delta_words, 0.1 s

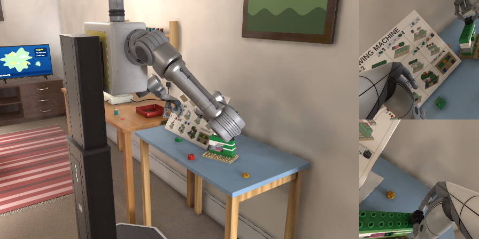R 251 577 1495, 1 100 0, 90 -1 43, 18, tips 16 26 121, 18 72 122, 7 49 67, -11 47 60. L -37 548 1722, 0 100 0, -94 1 -35, 29, tips 15 -20 122, 16 -82 123, 7 -47 80, -11 -43 71. Base. Camera 687, 0 31 95, 100 1 0

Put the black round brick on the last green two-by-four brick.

R right 4 up 15 near 6 ccw 1 open 9t499493500i499510500m500499506r500498505 L right 11 up 17 away 1 tipnear 1 cw 9 open 1t500501499i500500500m500500500r500500500 B500500500
